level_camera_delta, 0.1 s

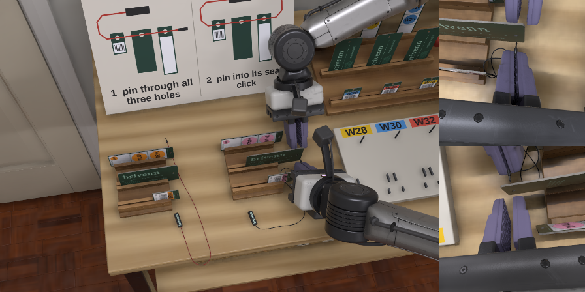R 157 846 455, 12 74 -66, -98 0 -18, 8. L 163 853 388, -27 69 67, 96 23 15, 2. Base. Camera 884, 1 89 46, 100 -2 0

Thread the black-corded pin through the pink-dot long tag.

R497507498495500499501 L500501500500500500499 B500500500
